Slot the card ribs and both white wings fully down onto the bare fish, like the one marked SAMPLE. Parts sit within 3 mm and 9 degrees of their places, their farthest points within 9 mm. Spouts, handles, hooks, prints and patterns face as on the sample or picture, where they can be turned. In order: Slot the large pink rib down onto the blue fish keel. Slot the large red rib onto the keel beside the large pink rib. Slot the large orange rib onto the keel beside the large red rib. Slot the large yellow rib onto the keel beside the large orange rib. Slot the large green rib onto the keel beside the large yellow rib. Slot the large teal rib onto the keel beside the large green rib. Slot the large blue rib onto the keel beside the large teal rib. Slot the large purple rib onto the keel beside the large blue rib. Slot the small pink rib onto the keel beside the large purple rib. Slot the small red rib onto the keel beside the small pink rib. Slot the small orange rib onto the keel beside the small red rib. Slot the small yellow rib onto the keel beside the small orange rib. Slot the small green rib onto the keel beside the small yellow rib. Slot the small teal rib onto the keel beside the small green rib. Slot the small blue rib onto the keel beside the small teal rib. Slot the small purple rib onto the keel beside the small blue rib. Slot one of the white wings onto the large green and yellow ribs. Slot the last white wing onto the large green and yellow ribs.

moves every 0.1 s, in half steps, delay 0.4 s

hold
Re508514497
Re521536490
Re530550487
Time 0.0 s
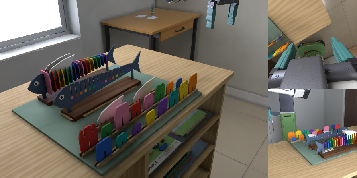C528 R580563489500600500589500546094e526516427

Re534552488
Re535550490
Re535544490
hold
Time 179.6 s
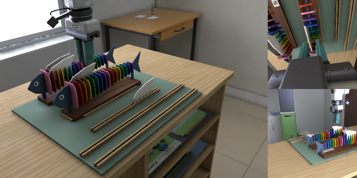C528 R462574432500600500576500435021e509494367

R597552515
R587548513
R573540510e510524503
R553530508
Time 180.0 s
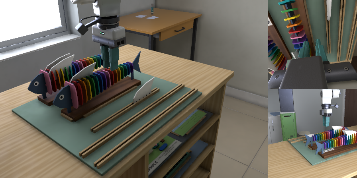C528 R482582435500600500576500435021e512498362

R534518506
R516508502
R506502501
hold
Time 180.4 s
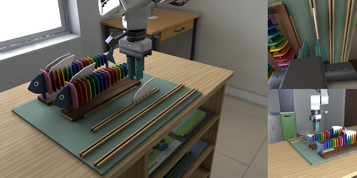C528 R500592438500600500576500435021e515505361

hold
hold
R500512500
R500524498
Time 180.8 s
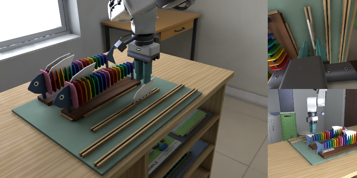C528 R505595439500600500576500435021e515507362

R502530498
R500528500500500500479
R500522502
R500514500
hold
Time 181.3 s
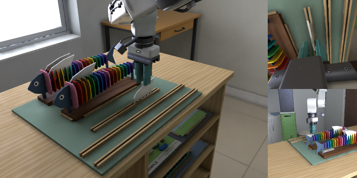C528 R505597439500600500576500435021e516508362

hold
R500500500
hold
hold
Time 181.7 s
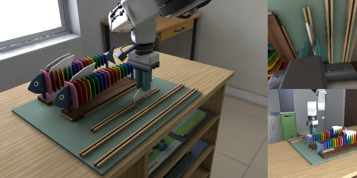C528 R505602439500600500576500435015e517511363

hold
R500490500
R500476500
R496458500
R490446497
R481436494
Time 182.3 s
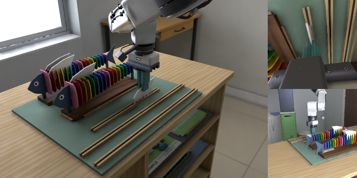C528 R505602439500600500576500435004e517511363

R467430490e486454484
R451428487e483448490
R439428483
R430432480
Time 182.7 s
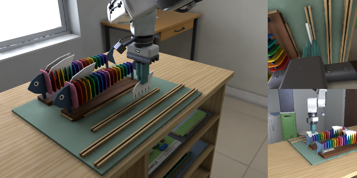C528 R504594438500600500576500435004e516507361

R426440480
R422456479
R422474479
R424494480
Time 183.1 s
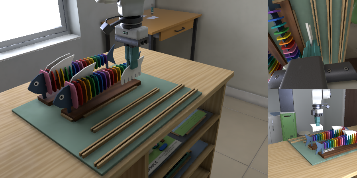C528 R494579436500600500576500435004e512497358

R430508480e494498517
R439514483
R451512487
R467510490
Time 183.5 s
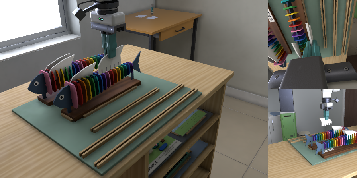C528 R477569431501600500576500435004e511491358

R479506494
R488504497
hold
hold
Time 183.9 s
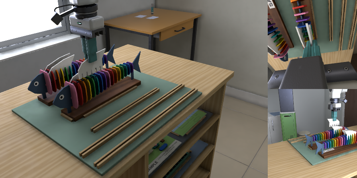C528 R464571427501600500576500435004e510492362

R502498500
hold
hold
R500508500
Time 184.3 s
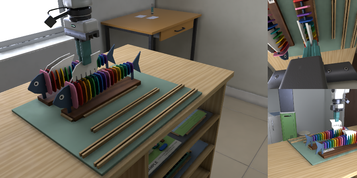C528 R461573427500600500576500435004e510493363

R500516502
R502520502
R502522500
R500524500
R500524500
R502522500
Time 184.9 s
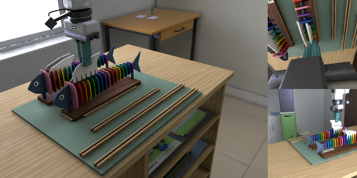C528 R461574427500600500576500435004e510494364

R500522500
R500520500
R500518500
R500516500
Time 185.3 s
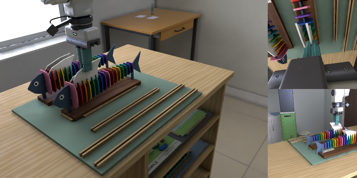C528 R461579427500600500576500435004e510496365

R500516500
hold
hold
hold
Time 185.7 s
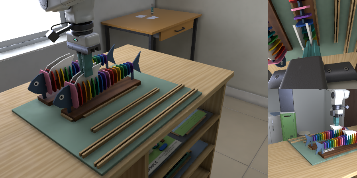C528 R461583427500600500576500435004e511499366

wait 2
R500504500
R500500500500500500510e498494500
Re496492502
hold
R500498500
hold
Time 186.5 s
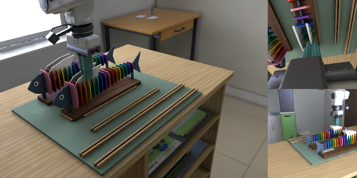C528 R461584427500600500576500435004e511499366

hold
hold
R500484500
R500468500
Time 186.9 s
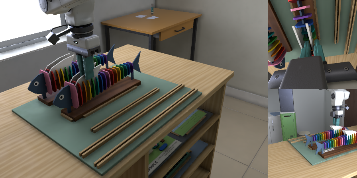C528 R461584427500600500576500435014e511498367

R500454500
R504450498500500500540
R515458494500500500540
R532470487500500500540
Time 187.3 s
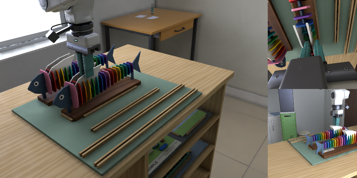C528 R461582427500600500576500435014e511498366

R553478480500500498540
R569480473500500498540e516484443
R582480469500500500540
R590478465500500500540
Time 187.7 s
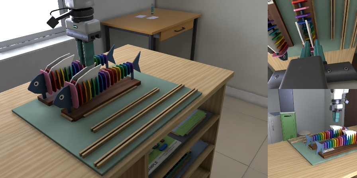C528 R463572426500600500576500435014e510493362

R594478464500500498540
R592480464500500498540
R584484467500500498535e527486451
R571486472
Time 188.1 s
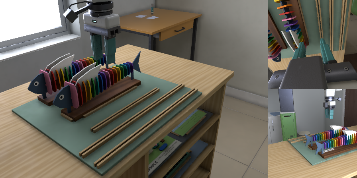C528 R479568420500600500576500435045e514490350

R553488480
R534492488
R517498494498500500500
R506500499
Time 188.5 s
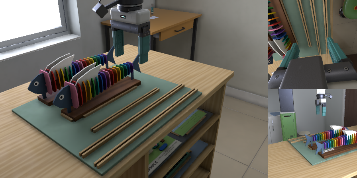C528 R497564413500600501576500435081e521487337

hold
hold
hold
hold
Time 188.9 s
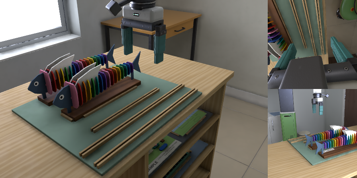C528 R504563410500600500576500435094e524486332

hold
hold
hold
hold
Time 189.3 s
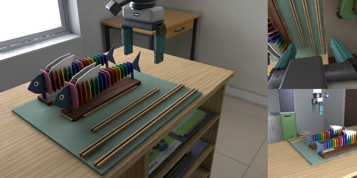C528 R504563410500600500576500435094e524486332

hold
hold
hold
hold
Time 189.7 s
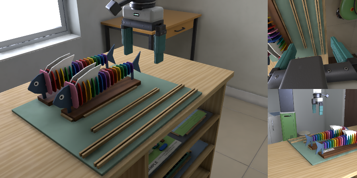C528 R504563410500600500576500435094e524486332

done
